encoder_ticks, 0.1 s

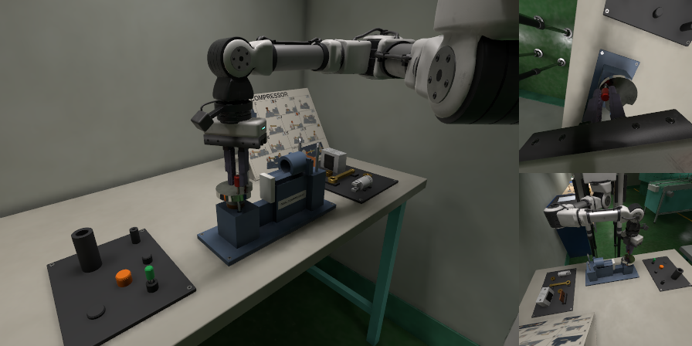R joints 44 93 -88 131 94 -90 143, 574 135 158, -1 0 -100, 83 56 -1, 14. Torso joints 688. Base. Camera 123 402 382, 75 -54 -38, -59 -81 -2
2545,3102,1052,3541,3117,1021,3677,14,688,0,0,2048

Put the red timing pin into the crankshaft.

2545,3092,1034,3542,3096,1029,3678,0,688,0,0,2048
